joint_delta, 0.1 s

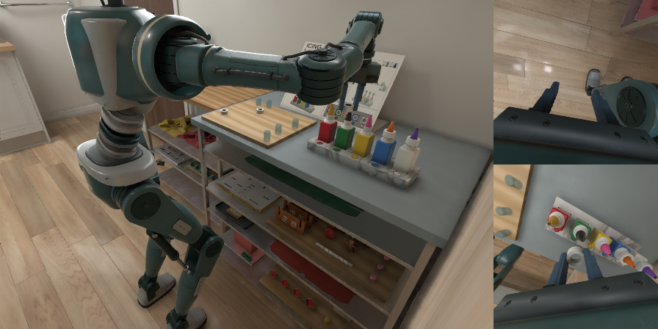R joints 87 72 -74 88 -91 104 -25, 448 -459 1032, -1 1 -100, 64 -77 -2, 29. L joints 26 40 -117 72 -162 27 -86, 144 290 462, -1 0 -100, -1 -100 0, 61. Torso joints 399. Base. Camera -311 -790 1309, 61 59 -53, 70 -71 1

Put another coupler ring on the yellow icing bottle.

R542477465391481504328494 L500502502503500502498500 T499
